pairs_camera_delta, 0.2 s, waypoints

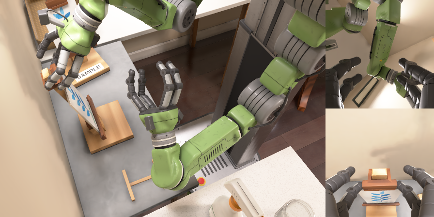R -269 -93 651, -64 64 42, -41 -75 51, 90, tips 18 -53 146, 18 52 147, -18 40 151, -18 -41 151. L -29 -89 640, -19 -98 -6, -79 12 60, 69, tips 18 42 147, 18 -43 147, -18 -42 147, -18 43 147. Base. Camera 815, 0 -56 -83

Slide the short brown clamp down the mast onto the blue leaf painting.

R: position x=+3 y=+7 z=+13 rotation rx=+0.8 ry=+1.1 rz=-0.8 grip=-1 thumb thumb_x=+0 thumb_y=+1 thumb_z=+0 index index_x=+0 index_y=+0 index_z=+0 middle middle_x=+0 middle_y=-13 middle_z=-1 ring ring_x=+0 ring_y=+13 ring_z=-1 | L: position x=+0 y=+0 z=+0 grip=-1 thumb thumb_x=+0 thumb_y=+0 thumb_z=+0 middle middle_x=+0 middle_y=+0 middle_z=+0 ring ring_x=+0 ring_y=+0 ring_z=+0 | base forward=+0 left=+0 turn_left=+0.0
